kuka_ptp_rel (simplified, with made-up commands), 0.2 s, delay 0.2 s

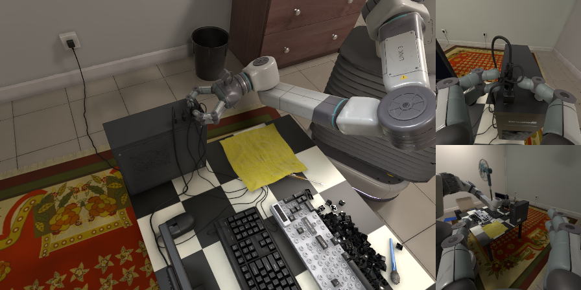R joints 74 20 -15 102 117 -86 45, 650 -38 489, -28 96 -7, 96 28 3, 126, tips 0 -75 146, 12 74 147, -12 74 147. L joints -43 61 36 129 -23 -76 -158, 499 662 284, 48 84 -25, 87 -49 1, 25, tips 0 22 129, 12 -21 131, -12 -20 130. Torso joints 7. Camera 170 1085 839, 29 -53 -80, -84 -54 5

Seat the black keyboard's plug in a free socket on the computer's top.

L: PTP_REL {A1 0.06, A2 0.55, A3 -0.84, A4 -0.94, A5 -1.75, A6 -0.69, A7 0.98}
L: GRIP(25.2)
